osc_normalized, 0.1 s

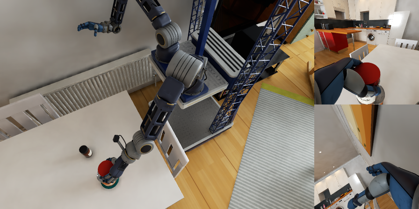R 604 -407 312, 63 75 17, 67 -65 37, 81, tips 13 -10 103, 18 89 104, 3 90 105, -11 90 102. L 791 381 226, 58 -47 -67, -62 -79 1, 59, tips 13 -6 104, 17 -77 106, 3 -79 105, -11 -78 102. Camera 678 653 1064, -23 -46 -86, -89 46 -1

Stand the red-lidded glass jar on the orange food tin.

[0.000, 0.000, 0.000, 0.000, 0.000, 0.000, -1.00, 0.000, 0.000, 0.000, 0.000, 0.000, 0.000, 0.000, 0.000, 0.000, 0.000, 0.000, 0.000, 0.061, -0.037, -0.047, 0.010, -0.002, -0.011, -0.10, 0.000, 0.000, 0.000, 0.000, 0.000, 0.000, 0.000, 0.000, 0.000, 0.000, 0.000, 0.000]
